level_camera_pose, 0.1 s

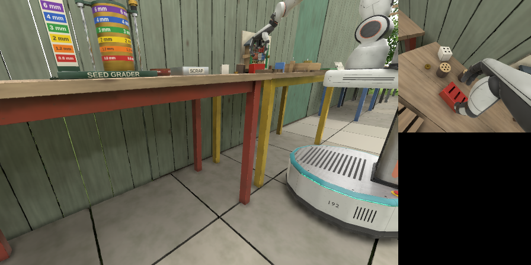R 464 -140 1415, 0 100 -1, -73 1 69, 70, tips 21 21 176, 33 112 178, 9 112 178, -14 57 94, -30 56 84. Base. Camera 807, -1 33 94, 100 2 0
R616465604500600499427501569070t500500500i500500500m500500500r500500500l500500500 B500500500

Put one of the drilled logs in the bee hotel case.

R603466603500600500435500576070r500499500l500499500
